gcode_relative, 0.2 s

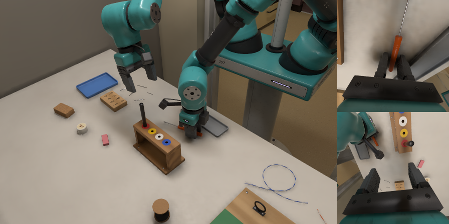R 683 -107 204, 2 26 -96, 100 -9 0, 70. L 602 24 12, 1 0 -100, -98 -20 0, 25. Camera 1120 442 690, -52 -54 -66, -67 74 -7

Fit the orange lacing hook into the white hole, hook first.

T2 G91 G1 X0.0 Y0.0 Z0.0 A0.0 B0.0 C0.0 S18.1
